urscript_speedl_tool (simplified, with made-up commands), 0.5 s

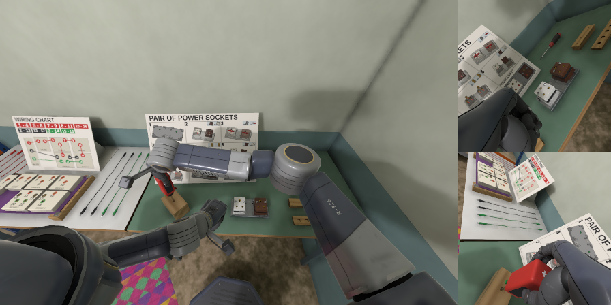R -246 469 332, 0 100 2, -72 -2 69, 36, tips 15 20 124, 24 71 125, 6 71 126, -10 43 56, -22 42 51. L -34 584 229, 4 100 8, -44 9 -89, 0, tips 21 -44 80, 18 -47 124, 6 -44 74, -10 -40 66, -22 -38 60. Base. Camera 695, 0 70 71, 100 0 0

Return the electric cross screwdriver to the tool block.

right: speedl(in_tool([0.001, -0.001, 0.058, 0.00, 0.00, 0.00]), a=5)
right: rq_move(199)
right: set_thumb([0.000, 0.000, 0.000])
right: set_index([0.000, 0.000, 0.000])
right: set_middle([0.000, 0.000, 0.000])
right: set_ring([0.000, 0.000, 0.000])
right: set_little([0.000, 0.000, 0.000])
left: speedl(in_tool([0.000, 0.000, 0.000, 0.00, 0.00, 0.00]), a=5)
left: rq_move(255)
left: set_thumb([0.000, 0.000, 0.000])
left: set_index([0.000, 0.000, 0.000])
left: set_middle([0.000, 0.000, 0.000])
left: set_ring([0.000, 0.000, 0.000])
left: set_little([0.000, 0.000, 0.000])
set_base([0.000, 0.000, 0.000])
